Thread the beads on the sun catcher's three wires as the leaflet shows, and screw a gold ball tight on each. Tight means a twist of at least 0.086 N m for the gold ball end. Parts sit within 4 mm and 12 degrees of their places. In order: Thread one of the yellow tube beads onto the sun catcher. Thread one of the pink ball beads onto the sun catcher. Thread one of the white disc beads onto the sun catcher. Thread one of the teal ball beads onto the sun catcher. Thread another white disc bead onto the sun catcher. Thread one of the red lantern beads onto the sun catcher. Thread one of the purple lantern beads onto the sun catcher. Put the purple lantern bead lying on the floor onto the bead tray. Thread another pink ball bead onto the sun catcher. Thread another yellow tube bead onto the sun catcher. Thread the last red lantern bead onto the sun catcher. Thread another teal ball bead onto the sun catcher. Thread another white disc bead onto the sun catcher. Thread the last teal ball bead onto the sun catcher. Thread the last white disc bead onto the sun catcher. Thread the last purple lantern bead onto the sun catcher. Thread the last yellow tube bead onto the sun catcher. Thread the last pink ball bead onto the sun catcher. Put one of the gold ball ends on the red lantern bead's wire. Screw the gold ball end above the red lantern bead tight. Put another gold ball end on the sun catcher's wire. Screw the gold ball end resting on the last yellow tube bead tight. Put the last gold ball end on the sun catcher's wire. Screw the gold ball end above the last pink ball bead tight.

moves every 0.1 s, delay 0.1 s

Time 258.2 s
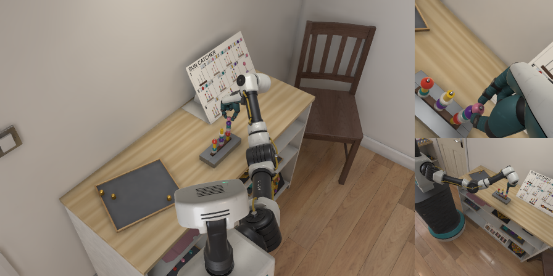C546 R526771544497600494410500544008t516530624i516560626m506545563r490543556l478542551e549747463

Rt500495500i500505500
Rt499494500i499508500m500499505r500500503l501498503
Rt499498500i499505500m500499504r500499504l500499503
Rm500499508r500498507l500499504
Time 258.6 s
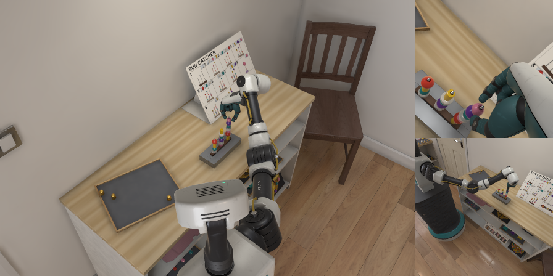C546 R526772544497600494410500544015t516525624i515565626m506545563r490542556l478542552e550747463

R500492497t499502500m500500505r500499504l500499502
R500482497r500500504l501498504
R492479493t500501500m500500502r500500502
R479485484501499500500m500500502r500500502l501499503
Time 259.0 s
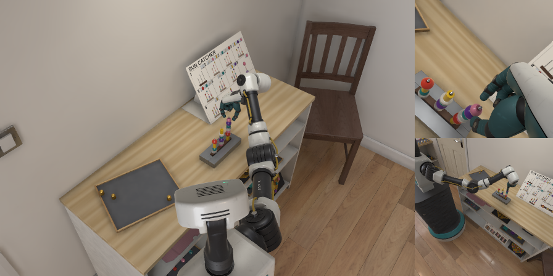C546 R526769544497600494410500544016t515525624i515568626m506544571r490541562l478540556e549746463

R465498475501498499500m500500502r500500502
R458507469501497499500m500500502r500500502l500500501
R453511467500497500500m500500502l500500501
R453513467500496501500r500499501
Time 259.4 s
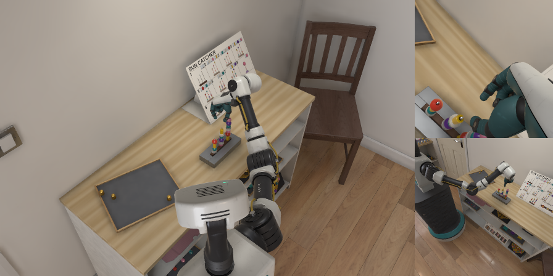C546 R514767536498600495409500542015t515526624i515568626m507543573r490541565l479539559e551754461

R453512468500497501500
R452513467501497500500
R453513467501497500500
R452514467501496500500
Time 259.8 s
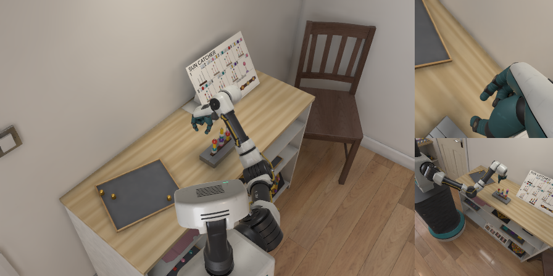C546 R494773524498600496407500538015t515526624i515568626m507543574r490540566l479539560e547765457

R453513468500497500500
R453513468500497500500
R454513468501497500500
R453513468501497500500
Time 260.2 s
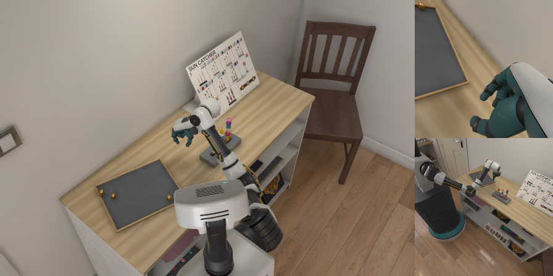C546 R475779512498600496406500534015t515526624i515568626m507543574r490540566l479539560e534775452

R453513468501497499500
R453512468501497499500
R452513467501496500500
R453513468501497500500
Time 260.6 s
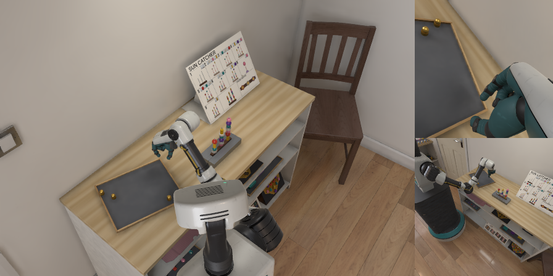C546 R456785500499600497405500530015t515526624i515568626m507543574r490540566l479539560e515783442

R453514468501497500500
R453513468501497500500
R454513468501497500500
R454513468501497500500
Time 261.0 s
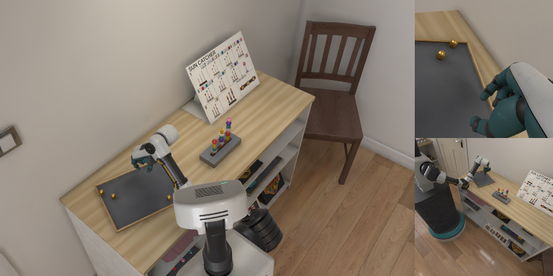C546 R436791488499600498403500525015t515526624i515568626m507543574r490540566l479539560e498785429

R455513469501497500500
R459512472501497500500
R463510474501497500500
R468508478501498500500
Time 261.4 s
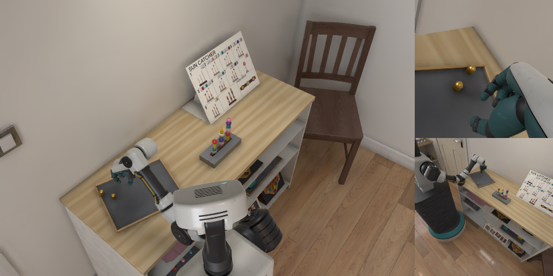C546 R418797476500600499402500521015t515526624i515568626m507543574r490540566l479539560e485783417

R477505484
R489502491
R498500497501500500500
R501499499
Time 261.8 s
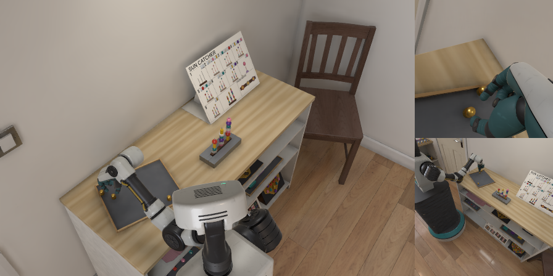C546 R408800470500600500402500519015t515526624i515568626m507543574r490540566l479539560e480781412

hold
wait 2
R500498499
R500498500
hold
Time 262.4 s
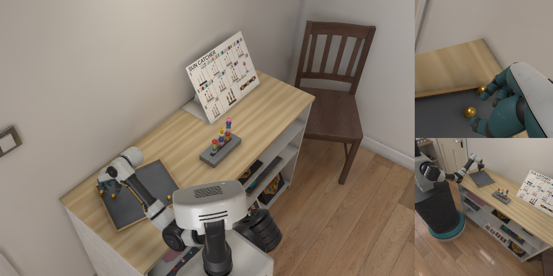C546 R408800470500600500402500519015t515526624i515568626m507543574r490540566l479539560e480781412

hold
hold
R501505499
R501512499
R501517499
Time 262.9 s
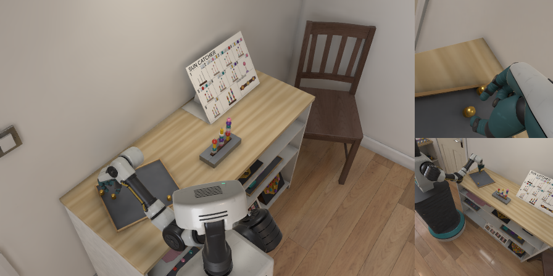C546 R408801471500600500402500519015t515526624i515568626m507543574r490540566l479539560e480781412

R500516499t500505500i501494500
R500510499
R500504498t500505500i501494500
R500500499t500504500i500494500
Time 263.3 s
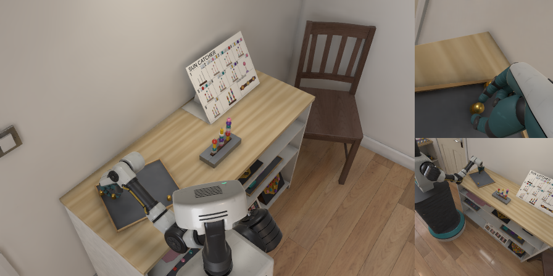C546 R409808471500600500402500519009t515530624i516563626m507543574r490540566l479539560e481783411

Rt500504500i500494500
Rt500504500i500494500
Rt500503499i501496498
Rt500507498i501492497m500500498r500500498l500501498
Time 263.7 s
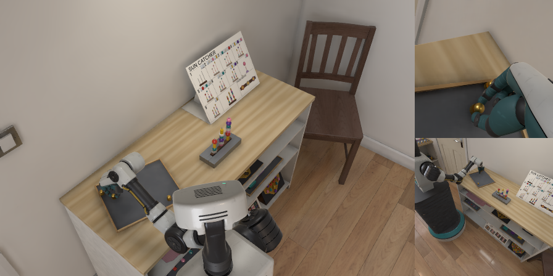C546 R408808471500600500402500519005t515532625i515560627m507543574r490540566l479539560e481783411

R504496500t501509497i502491496m500500497r500500497l501500497
R509489503t501510497
R518484509500501500500m500500497r500500497l501501497
R529481515500502500500i501491498m500500497r500500497l501500497
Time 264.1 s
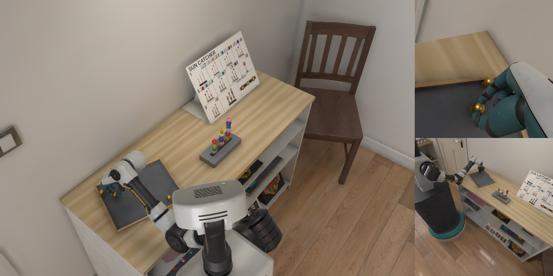C546 R411806472500600500402500520004t515533624i516559625m507543571r490540563l479539557e482783412

R539481521500503500500m500500497
R545480524500503500500i501490497m500500497r500500497l500500498
R548481526500504500500
R550482526500504500500t501508498m500500497r500500497l500500498
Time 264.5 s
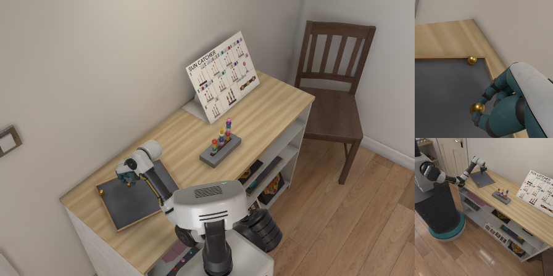C546 R427799480500600501403500523004t515533624i516559626m507544568r491540560l479539554e490786419

R549484526500504500500
R548484526500503500500m500500497r499501498l500501498
R549485526499503500500
R550484527499504500500
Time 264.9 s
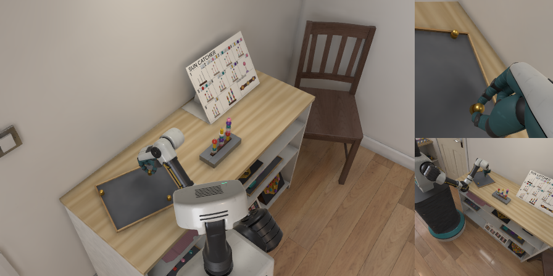C546 R447793491500600501404499529004t515532624i516558626m507544565r490540557l479540552e505789430

R549485527500504499500i501492497m500501498r500501499l500501499
R549485526500504499500
R549486526500503500500
R549485526500503500500t501510497r500502499l500501500
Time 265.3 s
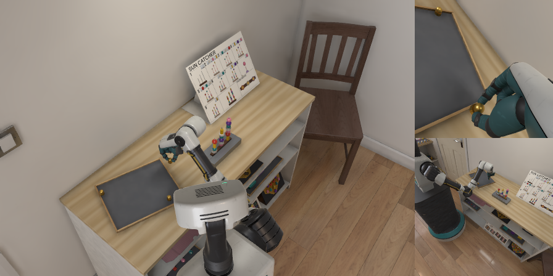C546 R467787502500600500406500534005t515532624i516559625m507545563r490541556l478541551e525786442

R549486526500504500500
R549485526500504500500
R549486526500504500500
R549486526500504500500
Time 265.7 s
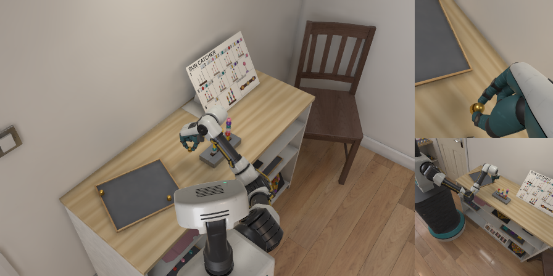C546 R487782513500600500408500538004t515533624i516559625m507545563r490543556l478542551e548777450

R546487525500503501500
R540488522500503501500
R533491517
R525493513500502500500
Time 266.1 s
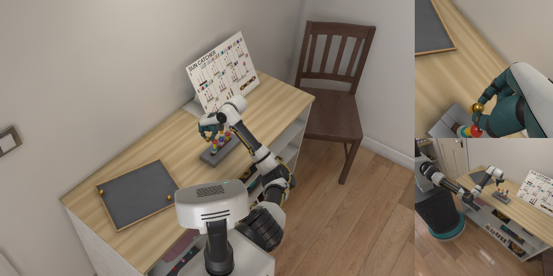C546 R505778522499600500409500542004t515533624i516559625m507545563r490543556l478542551e565765453

R516496507
R507497503
hold
hold
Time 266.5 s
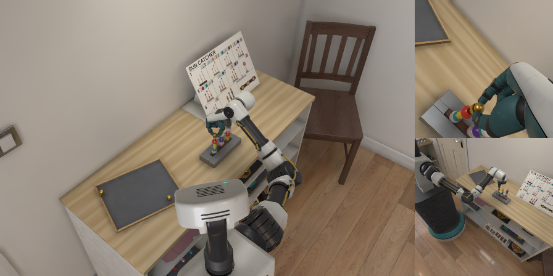C546 R511777526499600500410500543004t515533624i516559625m507545563r490543556l478542551e569760453

hold
R500499498
R499501498
R499502498
R499503498
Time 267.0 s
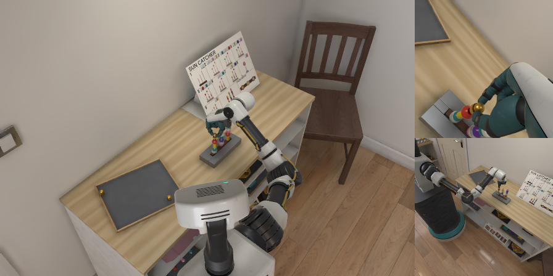C546 R510778525499600500410500543004t515533624i516559625m507545563r490543556l478542551e569760453

R500502498
R501502498
hold
R500499499
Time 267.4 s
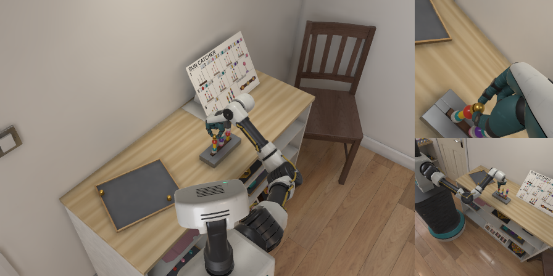C546 R511780525500600500410500543004t515533624i516559625m507545563r490543556l478542551e570761452

hold
hold
hold
R501499498t501506498i501493498
R501499498501501499500t500502499i500498499
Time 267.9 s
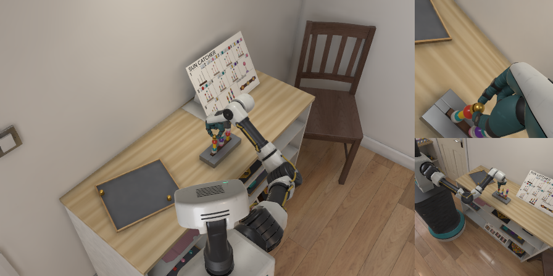C546 R510780526500600500410500543004t515533624i516559625m507545563r490543556l478542551e569761452

R501500498t500499500i500501500
R500500498t500497500i500503500
Rt500496500i499504500
hold
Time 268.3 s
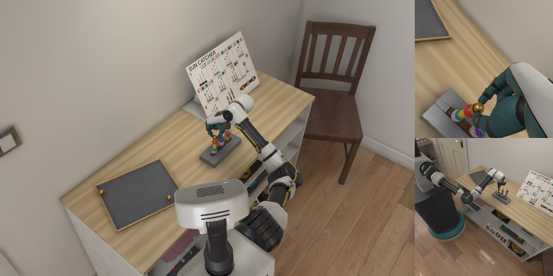C546 R511780525500600500410500544007t515531624i516561625m507545563r490543556l478542551e570761452

Rt500499500
Ri500502500m500500502r500499502l500499501
Rm500499507r500498506l501498505
Rt500505500i501495500m499499512r500498510l501497509
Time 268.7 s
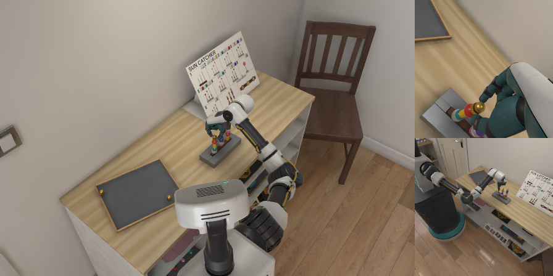C546 R511781525500600500410500544011t515529624i515565625m507545563r490542557l478542551e570761452

Ri500495500
Ri500494500
Rt500504500i500494500m500500501
Rt501502500i501496499
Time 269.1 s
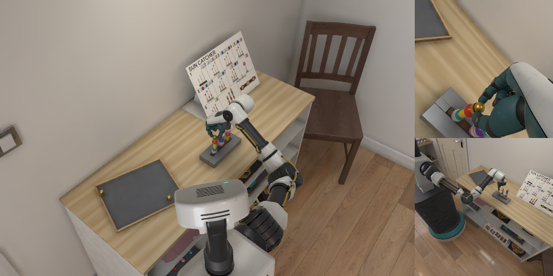C546 R511781525500600500410500544005t515532624i515561626m506544574r490541566l479539560e570761452

Rt501506498i501492497m500500497r500500497l500500498
Rt501507498l501500497
Rt500510497i501491497m500500497
Ri501492498m500500497r500500497l501500497
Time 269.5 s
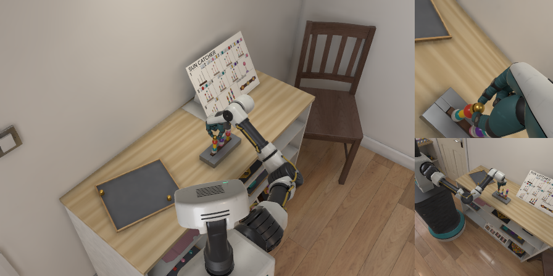C546 R511781525500600500410500544004t515532624i516559625m506544572r490541563l479539558e570761452

Rm500500497
Rt501510498i501491498m500500497r500500497l500500498
Rm500500497r500500497l500500498
Ri502490497m500500497l500500498
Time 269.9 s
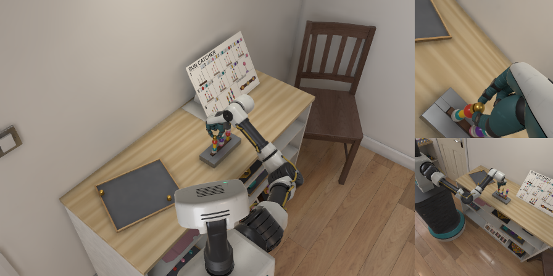C546 R511781525500600500410500544004t515533624i516559626m506544569r490541561l479539555e570761452

Rm500500497r500501497l500501498
hold
Rm500500497l500501498
Rr499501498
hold
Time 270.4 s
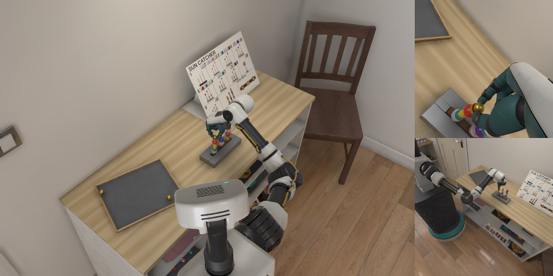C546 R511780525500600500410500544004t515533625i516559626m506544565r491541557l479540552e570761452

hold
Rm500501499r500501499l500501500
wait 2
Rt501504499i501496499m500499502r500499501l500499501
Rt500496500i500504500m500499503r500499502l500499502
Rt498495500i501504500m500499503r500499503
Rt494497500i505503500m500500503l501499502
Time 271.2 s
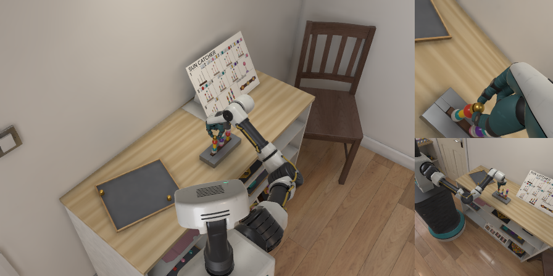C546 R511780525500600500410500544005t515532625i516560626m506544565r490542557l478540552e570761452

Rt490502500i510499500r500500502
Rt489506500i511495500m500500502r500500502l501500502
Rt492507500i507493500
Rt499508500i501492499m500500502
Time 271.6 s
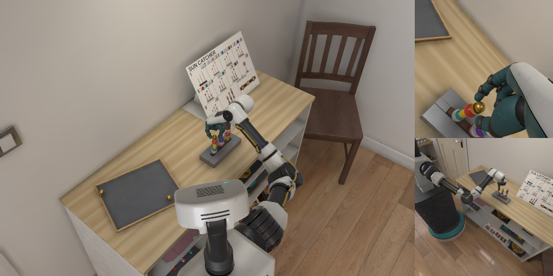C546 R511781525500600500410500544007t506531625i526561626m506544568r490541560l479540554e570761452

Rt506509499i496490498r500500501l500500501
Rt509510499i494490497
Rt509505499i496493498
Ri496494498
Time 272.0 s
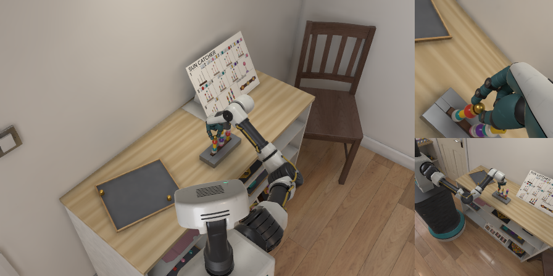C546 R511781525500600500410500544000t505539625i526554626m506544569r490541561l478540556e570761452

hold
Rt509505499i496494497m500500501r500499501l501500501
Rt509506498i495493497
Rt510507498i495493497
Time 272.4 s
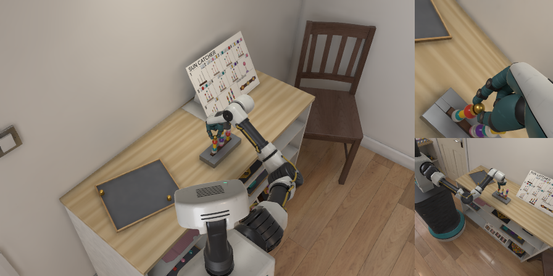C546 R511781525500600500410500544000t507536625i524556626m506544570r490541561l479540556e570761452

Rt510508497i495492497
Rt509510497
hold
Rt503500500i498502500
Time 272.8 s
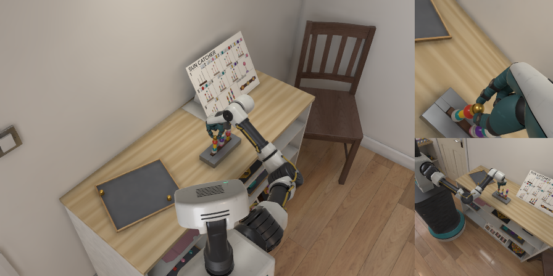C546 R511781525500600500410500544004t513532625i517558626m506544570r490540562l479540557e570761452

Rt502497500i498505500
Rt501496500i499505500
Rt497497499i503503499
Rt491500500i508500500
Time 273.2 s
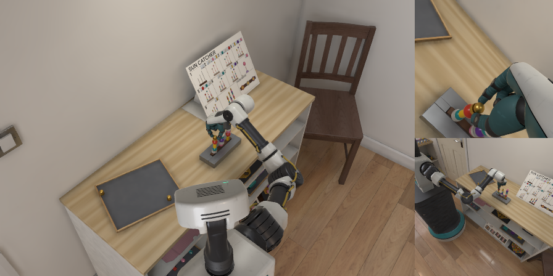C546 R511781525500600500410500544007t515531625i515561626m506544570r490540562l479540557e570761452

Rt488505500i512496500
Rt489507500i511494500
Rt496508499i505493499
Rt503509499i498491498
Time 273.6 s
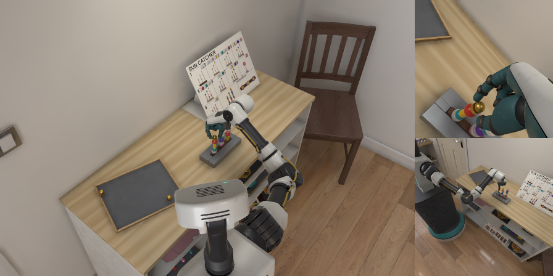C546 R511781525500600500410500544005t504532625i527560626m506544570r490540562l479540557e570761452

R500498498t508510499i494490498
Rt509506500
hold
Rt508505499i496494497
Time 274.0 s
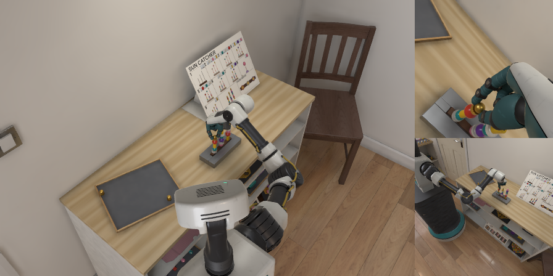C546 R511780525500600500410500544000t505538625i526555626m506544570r490540562l479540557e570761452

Rt509505498i496494497
Rt509506498i495494497
Rt510507498i495493497
Rt510508498i495492497
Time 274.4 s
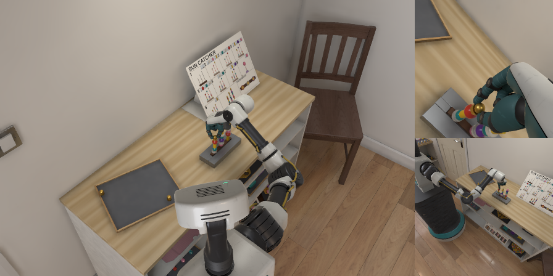C546 R511781525500600500410500544000t507535625i523557626m506544570r490540562l479540557e570761452

Rt509509497i496491497
hold
Rt503500500i498501500
Rt501497500i499503500
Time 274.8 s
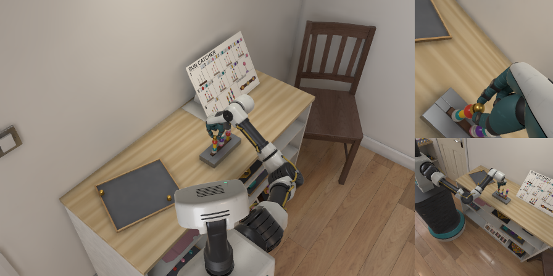C546 R511781525500600500410500544004t515533625i516559626m506544570r490540562l479540557e570761452

Rt501496500i499505500
Rt499497499i502504499
Rt493499500i506501500
Rt488503500i511497500
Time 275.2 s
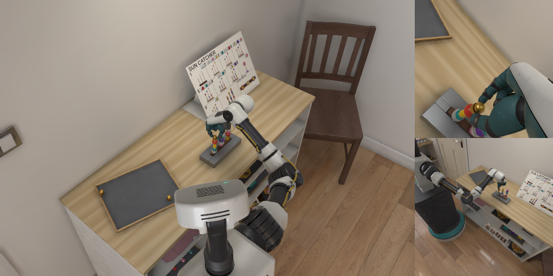C546 R511781525500600500410500544009t516529625i515563626m506544570r490540562l479540557e570761452

Rt487506500i511494500
Rt493507499i507493499
Rt501508499i501492499
Rt507510499i496491498
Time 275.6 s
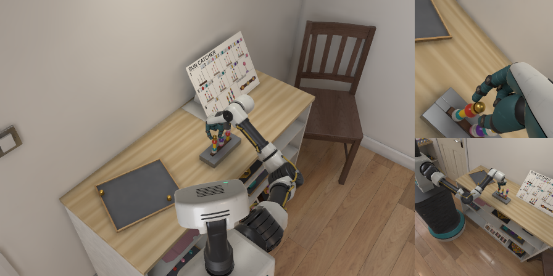C546 R511781525500600500410500544003t502534625i528558626m506544570r490540562l479540557e570761452

Rt508510499i494490498
Rt508505500i495493498
Ri496494498
Rt509504499i496494497
